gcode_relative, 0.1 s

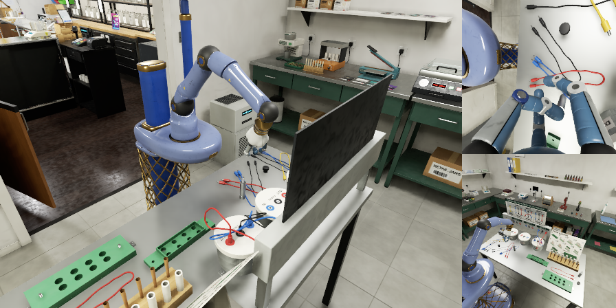R 471 21 176, -41 21 -89, 80 -38 -46, 26, tips 0 28 102, 15 9 147, -15 8 147. Base. Camera 1103 -832 794, -56 65 -51, 75 66 2

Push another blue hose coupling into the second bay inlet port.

G91 G1 X-1.4 Y-0.6 Z-7.8 A0.0 B0.0 C0.0 S26.1
